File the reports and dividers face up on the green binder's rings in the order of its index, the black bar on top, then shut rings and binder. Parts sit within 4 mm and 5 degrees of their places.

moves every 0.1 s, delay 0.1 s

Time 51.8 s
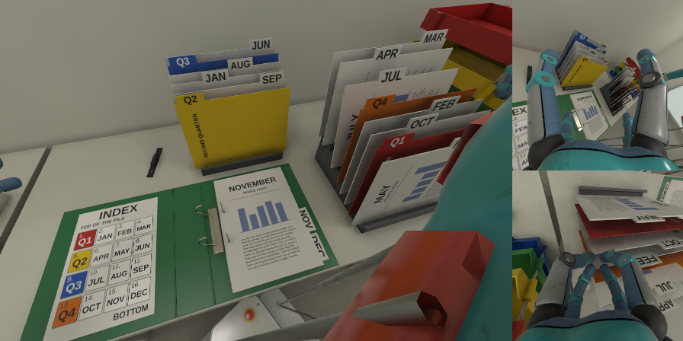C552 R628558340469595496416474547014t500486623i513500623m500513623r486500623e619446315 L423538288552519583510402516126t500573623i573500623m500427623r427500623e396522172 E460552

R493516498502500500500
R495514498
R497510498501500500500
R499507498
R500504499
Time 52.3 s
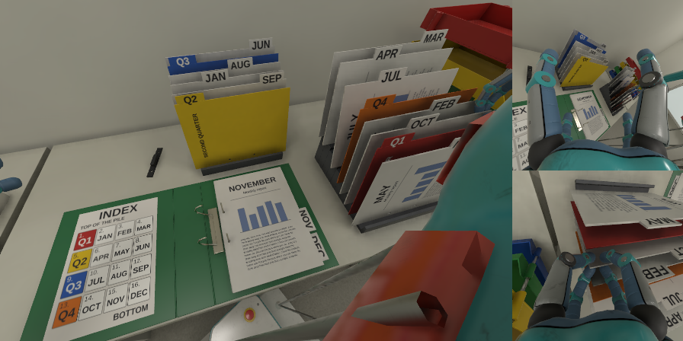C552 R625567339468595499416472547014t500486623i513500623m500513623r486500623e623452313 L423538288552519583510402516126t500573623i573500623m500427623r427500623e396522172 E460552

R500501500
hold
hold
Rt500504500i495500500m500495500r504500500
Rt500505500r505500500
Ri494500500m500494500r505500500
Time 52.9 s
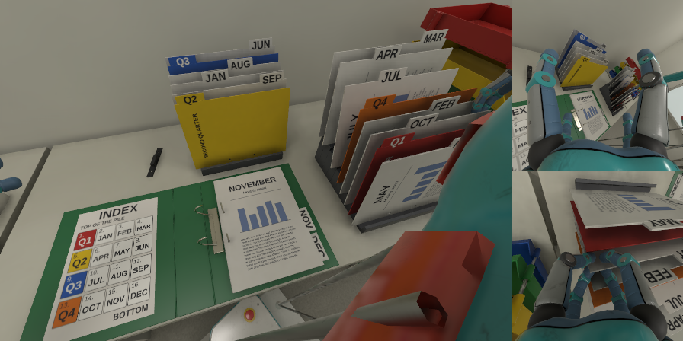C552 R625568339468595499416472546010t500488623i511500624m500512624r488500623e623452313 L423538288552519583510402516126t500573623i573500623m500427623r427500623e396522172 E460552

Rt500499500i494500499m500499499r505500500
Rt500501499i497500499m500497498r501500499
Rt500514492i481500488m500479487r518500488
Rt500525483i468500472m500465472r532500472
Rt500530474i460500456m500459457r539500458
Rt500528476m500460458r538500460
